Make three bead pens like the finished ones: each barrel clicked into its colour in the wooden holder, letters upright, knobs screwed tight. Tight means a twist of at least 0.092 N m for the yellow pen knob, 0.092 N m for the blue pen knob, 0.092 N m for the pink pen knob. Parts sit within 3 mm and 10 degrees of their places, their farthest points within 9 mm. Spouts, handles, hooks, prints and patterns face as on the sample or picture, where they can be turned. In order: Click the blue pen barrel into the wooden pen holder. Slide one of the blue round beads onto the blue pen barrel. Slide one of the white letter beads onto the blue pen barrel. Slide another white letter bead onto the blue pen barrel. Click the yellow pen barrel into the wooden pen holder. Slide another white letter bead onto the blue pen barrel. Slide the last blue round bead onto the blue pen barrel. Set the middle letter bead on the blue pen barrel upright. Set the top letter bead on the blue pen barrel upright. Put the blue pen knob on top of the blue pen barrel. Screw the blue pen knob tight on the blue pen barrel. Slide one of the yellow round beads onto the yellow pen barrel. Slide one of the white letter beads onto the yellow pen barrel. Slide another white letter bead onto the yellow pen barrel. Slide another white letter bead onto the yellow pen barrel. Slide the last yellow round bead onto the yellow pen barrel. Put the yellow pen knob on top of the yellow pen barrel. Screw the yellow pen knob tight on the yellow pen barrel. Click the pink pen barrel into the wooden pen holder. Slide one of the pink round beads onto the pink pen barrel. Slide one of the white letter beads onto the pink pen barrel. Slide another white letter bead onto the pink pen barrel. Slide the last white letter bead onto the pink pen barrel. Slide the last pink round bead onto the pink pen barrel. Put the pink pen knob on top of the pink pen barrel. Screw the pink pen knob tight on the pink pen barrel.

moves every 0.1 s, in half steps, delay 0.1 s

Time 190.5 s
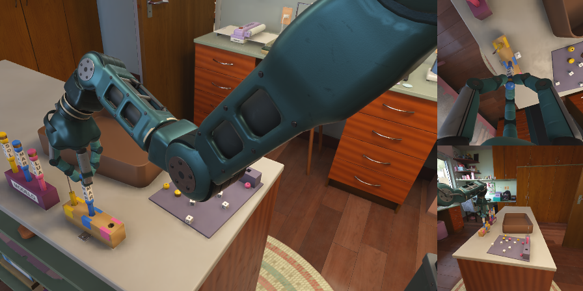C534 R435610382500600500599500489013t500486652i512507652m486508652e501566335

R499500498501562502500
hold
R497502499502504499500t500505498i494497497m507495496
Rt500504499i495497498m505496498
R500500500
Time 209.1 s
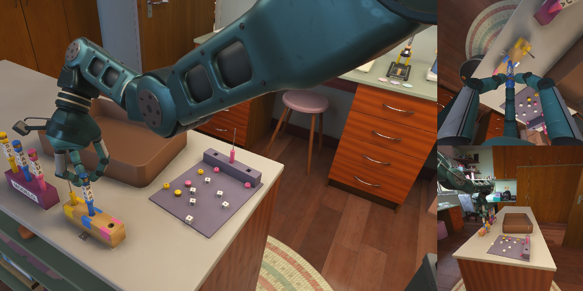C534 R435610381500600500531500595016t500485653i514508652m486508653e487546352

R500504500500526500500t500502499i499500500m502499499
R500504500500564500500t500506498i496498498m505497497
R500504500500596500500t500510497i492495495m508495495
R500504500500612500500
R500502500501614502500
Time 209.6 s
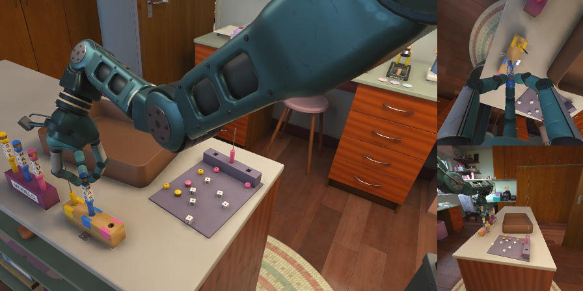C534 R435610381501600500572499569013t500486653i513508652m487507652e495558345

R502502499501614502500i492495495
R502502499500616500500m508495495
R499502498500616500500
R499502498501608502500
R499502498501568502500
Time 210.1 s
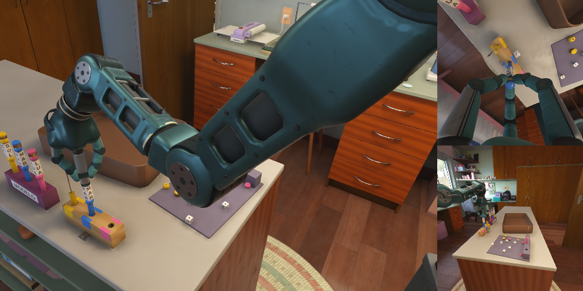C534 R435610382501600500598499482013t500486653i513507652m487508652e501566335

R497500499500528500500
hold
R500502500502500499500
hold
R500502500500500500500
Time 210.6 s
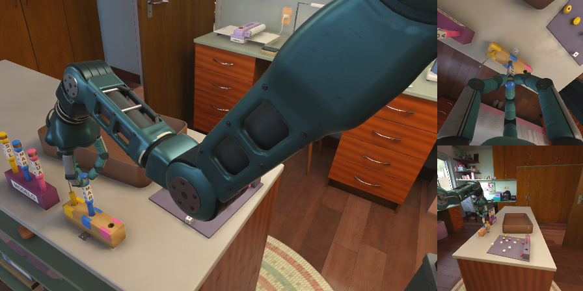C534 R435610381500600500588500453013t500486653i513507652m487508652e501567332

hold
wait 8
Rt500506497i494496497m506496497
Rt500502499i498499499m502499499
Rt500499500i501500500m499500500
Rt500499500i501501500m499501500
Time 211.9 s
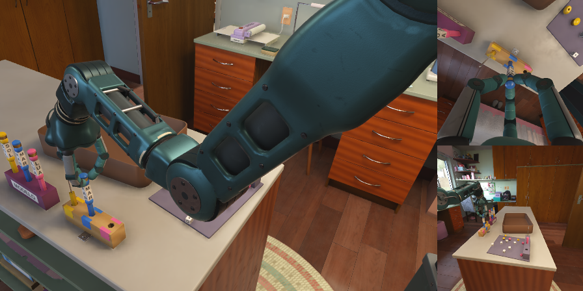C534 R435610381500600500589500454015t500485653i514508652m486508652e501567332

Rt500498500i501501500m498501500
R500502500t500498500i502501500m498501500
Rt500494500i504502500m496502500
hold
Rt500497499i502501500m498501500
hold
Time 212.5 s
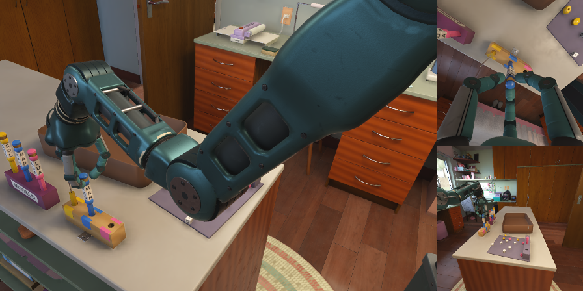C534 R435610381500600500588500453024t500479653i517510652m482510652e501567332

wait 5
R502502499
hold
hold
hold
R499500498t500502499i498499499m502499499
R499498498t500505498i494496497m507496497
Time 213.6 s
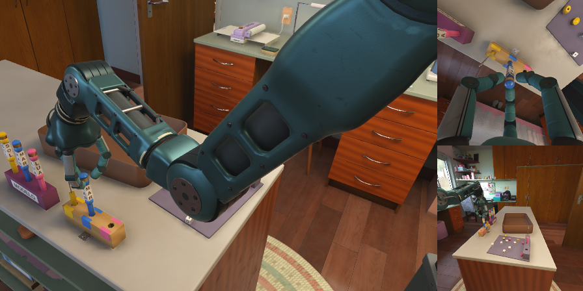C534 R436610381500600500588500453025t500479652i518510652m482510652e501567332

R500500500500492500500t500501500i499499500m502499500
R500502500500478500500t500503499i496498498m504498498
R500502500499442498500t500498501i503502502m496502502
R500502500499414498500t500498501
R499500503501434502500
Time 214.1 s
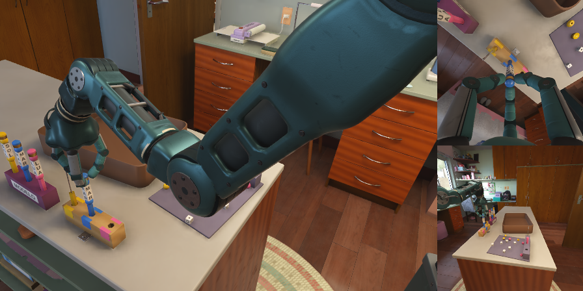C534 R436609381501600500598499480020t500481652i516509651m485509651e501567334

hold
R500502500
hold
hold
hold
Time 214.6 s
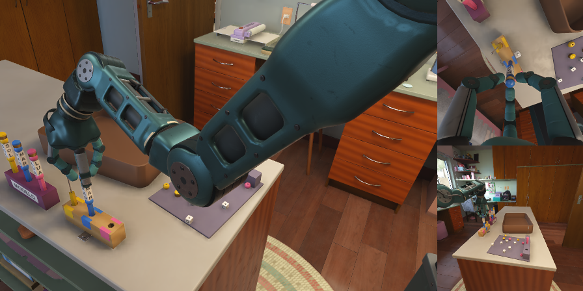C534 R435609381500600501600500501024t500480652i518510652m482510653e501565337

R501504502499458498500t500505500i496498500m504497500
R500504500499420498500
R499502503500428500500t500505500i496497500m505497500
R501504502500464500500t500505500i495497500m505497500
R500504500500498500500t500499500i500500499m505497500
